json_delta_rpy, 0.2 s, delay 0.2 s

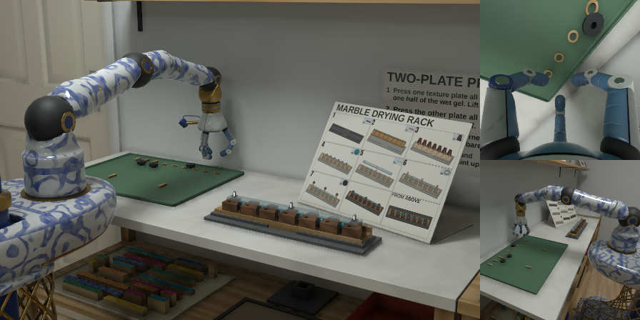R 726 31 55, 7 1 -100, 99 10 7, 38, tips 0 -27 133, 23 14 133, -23 14 133. Base. Camera -943 -1205 597, 80 54 -26, 56 -83 -1

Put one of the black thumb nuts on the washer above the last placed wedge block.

{"base": {"forward": 0.0, "left": 33.0, "turn_left": 0.0}}
